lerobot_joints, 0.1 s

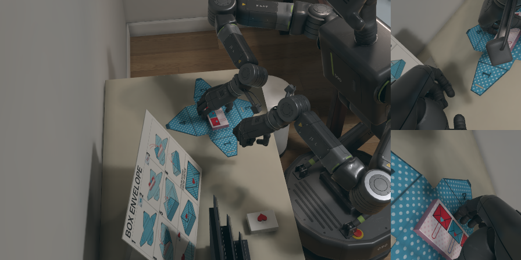R joints 110 39 -101 124 53 -103 85, 492 -196 19, -6 -37 -93, 99 -16 0, 71, tips 15 4 125, 21 89 126, 4 90 126, -12 90 122, -28 92 108. L joints 96 37 -70 120 65 -75 41, 493 33 90, 4 -3 -100, -76 65 -5, 17, tips 17 -24 106, 17 -69 107, 6 -43 75, -10 -40 66, -21 -39 60. Torso joints 129. Camera 1109 971 1352, -29 -62 -73, -89 45 -3
{"right_j1.pos": 110.1, "right_j2.pos": 39.4, "right_j3.pos": -101.4, "right_j4.pos": 124.0, "right_j5.pos": 52.5, "right_j6.pos": -102.6, "right_j7.pos": 85.0, "right_grip.pos": 73, "right_thumb_x.pos": 15.2, "right_thumb_y.pos": 4.1, "right_thumb_z.pos": 124.5, "right_index_x.pos": 20.6, "right_index_y.pos": 89.5, "right_index_z.pos": 125.7, "right_middle_x.pos": 3.9, "right_middle_y.pos": 89.8, "right_middle_z.pos": 125.8, "right_ring_x.pos": -12.1, "right_ring_y.pos": 89.5, "right_ring_z.pos": 121.6, "right_little_x.pos": -27.8, "right_little_y.pos": 91.6, "right_little_z.pos": 108.3, "left_j1.pos": 95.7, "left_j2.pos": 36.6, "left_j3.pos": -70.1, "left_j4.pos": 119.7, "left_j5.pos": 64.9, "left_j6.pos": -75.5, "left_j7.pos": 40.9, "left_grip.pos": 18, "left_thumb_x.pos": 17.3, "left_thumb_y.pos": -24.0, "left_thumb_z.pos": 106.4, "left_index_x.pos": 17.2, "left_index_y.pos": -69.4, "left_index_z.pos": 107.3, "left_middle_x.pos": 6.3, "left_middle_y.pos": -43.5, "left_middle_z.pos": 74.6, "left_ring_x.pos": -9.8, "left_ring_y.pos": -40.3, "left_ring_z.pos": 65.7, "left_little_x.pos": -21.3, "left_little_y.pos": -38.9, "left_little_z.pos": 59.9, "t1.pos": 129.5}

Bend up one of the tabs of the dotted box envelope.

{"right_j1.pos": 112.1, "right_j2.pos": 39.7, "right_j3.pos": -99.2, "right_j4.pos": 124.3, "right_j5.pos": 55.4, "right_j6.pos": -104.1, "right_j7.pos": 83.5, "right_grip.pos": 74, "right_thumb_x.pos": 15.3, "right_thumb_y.pos": 4.8, "right_thumb_z.pos": 124.5, "right_index_x.pos": 20.6, "right_index_y.pos": 89.4, "right_index_z.pos": 125.7, "right_middle_x.pos": 4.0, "right_middle_y.pos": 90.0, "right_middle_z.pos": 125.8, "right_ring_x.pos": -12.0, "right_ring_y.pos": 89.7, "right_ring_z.pos": 121.6, "right_little_x.pos": -27.6, "right_little_y.pos": 91.6, "right_little_z.pos": 108.0, "left_j1.pos": 95.7, "left_j2.pos": 36.6, "left_j3.pos": -70.1, "left_j4.pos": 119.7, "left_j5.pos": 64.9, "left_j6.pos": -75.5, "left_j7.pos": 40.9, "left_grip.pos": 18, "left_thumb_x.pos": 17.4, "left_thumb_y.pos": -23.9, "left_thumb_z.pos": 106.4, "left_index_x.pos": 17.1, "left_index_y.pos": -69.5, "left_index_z.pos": 107.2, "left_middle_x.pos": 6.3, "left_middle_y.pos": -43.7, "left_middle_z.pos": 75.0, "left_ring_x.pos": -9.9, "left_ring_y.pos": -40.5, "left_ring_z.pos": 65.2, "left_little_x.pos": -21.0, "left_little_y.pos": -38.8, "left_little_z.pos": 60.4, "t1.pos": 129.5}
